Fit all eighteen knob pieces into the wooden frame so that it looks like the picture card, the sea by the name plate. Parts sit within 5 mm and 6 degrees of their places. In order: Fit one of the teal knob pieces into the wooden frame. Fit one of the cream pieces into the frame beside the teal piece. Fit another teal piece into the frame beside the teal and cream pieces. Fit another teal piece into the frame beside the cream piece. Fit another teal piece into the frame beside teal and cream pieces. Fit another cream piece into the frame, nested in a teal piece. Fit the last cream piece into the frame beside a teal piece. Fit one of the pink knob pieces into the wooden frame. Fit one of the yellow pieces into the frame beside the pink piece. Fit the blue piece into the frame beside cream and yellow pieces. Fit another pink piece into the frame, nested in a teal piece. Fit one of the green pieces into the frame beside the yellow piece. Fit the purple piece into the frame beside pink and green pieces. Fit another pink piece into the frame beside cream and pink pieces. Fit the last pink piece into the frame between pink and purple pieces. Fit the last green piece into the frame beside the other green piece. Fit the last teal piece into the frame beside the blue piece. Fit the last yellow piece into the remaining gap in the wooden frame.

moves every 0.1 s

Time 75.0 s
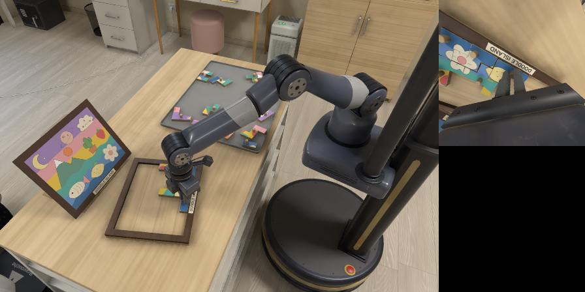C546 R473702388500600500567500426010e543612422

hold
R501501501500500501512
hold
R501500500500500500500
hold
hold
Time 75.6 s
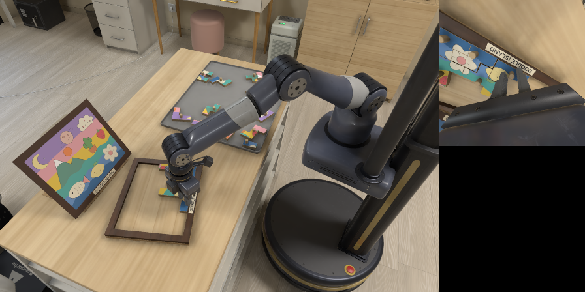C546 R473702388500600501567501426022e543612422

hold
R501495501
R501490501
R501482502
R501476505
